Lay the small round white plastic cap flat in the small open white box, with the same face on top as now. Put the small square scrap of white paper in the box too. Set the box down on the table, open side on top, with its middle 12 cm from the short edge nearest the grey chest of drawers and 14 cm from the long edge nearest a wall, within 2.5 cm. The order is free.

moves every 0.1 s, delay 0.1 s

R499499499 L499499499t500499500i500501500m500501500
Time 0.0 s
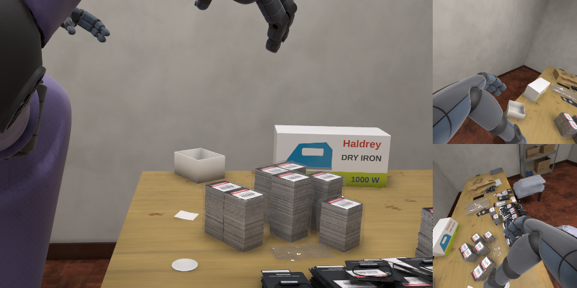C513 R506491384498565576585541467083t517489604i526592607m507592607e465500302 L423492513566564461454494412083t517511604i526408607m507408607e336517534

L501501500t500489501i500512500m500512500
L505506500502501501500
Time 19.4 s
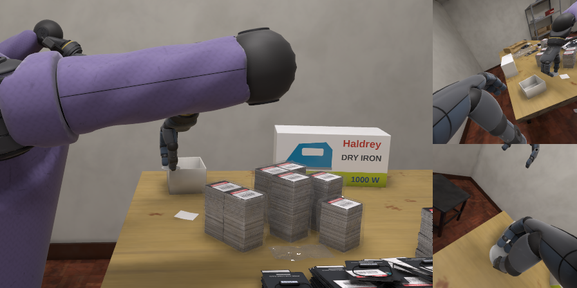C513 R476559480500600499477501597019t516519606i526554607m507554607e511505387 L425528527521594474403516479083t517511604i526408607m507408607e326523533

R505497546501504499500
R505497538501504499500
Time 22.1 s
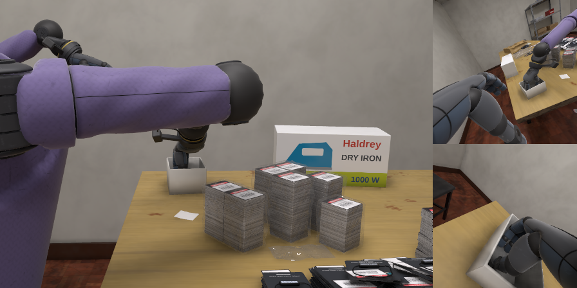C513 R479577503500600500483500599020t516521606i526556607m507556607e504515410 L425528527521594474403516479083t517511604i526408607m507408607e326523533

Rt501496500i500507500m500507500
Ri500503500m500503500
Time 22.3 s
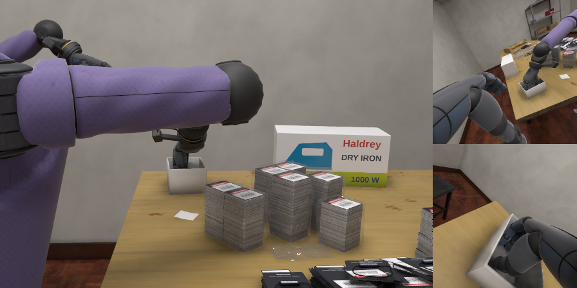C513 R479577503500600500483500599025t516520605i526560606m507560606e504515410 L425528527521594474403516479083t517511604i526408607m507408607e326523533

hold
Ri500499500m500499500
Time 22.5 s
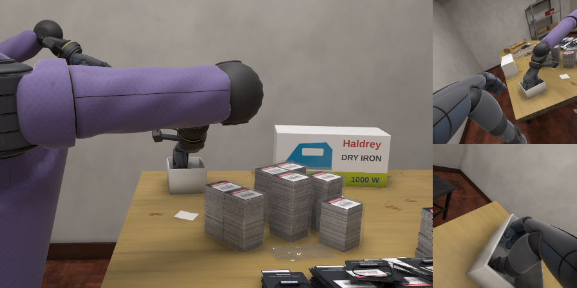C513 R479577503500600500483500599030t517518606i526563606m507563606e504515410 L425528527521594474404516479083t517511604i526408607m507408607e326523533

hold
Rt500501500
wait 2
R500493499
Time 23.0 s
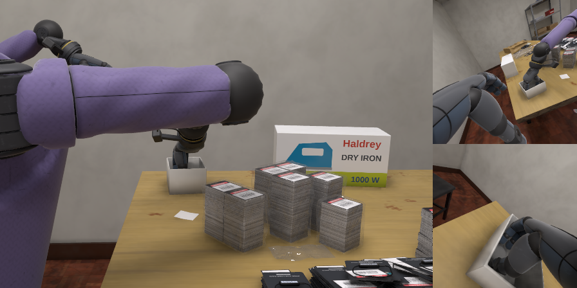C513 R479577503500600500483500599029t517518606i526562606m507562606e504515410 L425528527521594474403516479083t517511604i526408607m507408607e326523533

R500485498t500496500i500504500m500504500
R499474497
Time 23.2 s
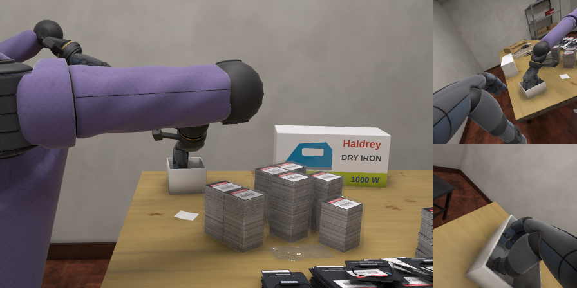C513 R480575503500600500483500599029t517518606i526562606m507562606e504515410 L425529527521594474403516479083t517511604i526408607m507408607e326523533

R500466495501501500500
R501465487502503499500e505481487
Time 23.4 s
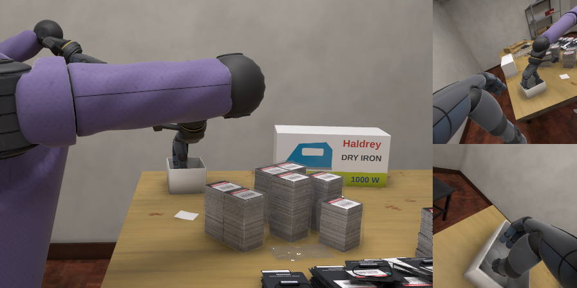C513 R480567502500600501484499599035t517515606i526566607m507566607e505511407 L425528527521594474403516479083t517511604i526408607m507408607e326523533

R502470478503506499500e508480478
R504479466505510498500
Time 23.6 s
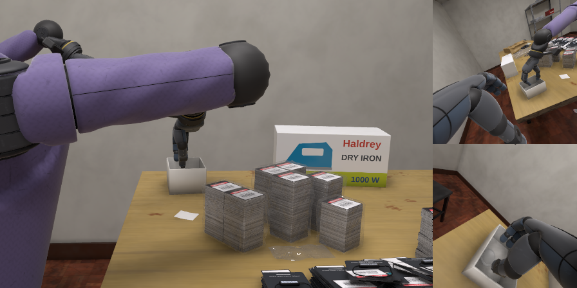C513 R480560498501600503488497599036t517515606i526566607m507566607e507506402 L425529527521594474403516479083t517511604i526408607m507408607e326523533

R506490456506512498500
R506500451505514499500
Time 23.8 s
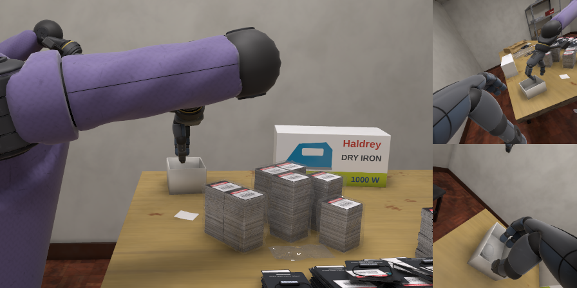C513 R481558491503600507495493600036t517515606i526566607m507566607e508504398 L425528527521594474403516479083t517511604i526408607m507408607e326523533

R506508450502515500500
R506514451499514502500 L500499499
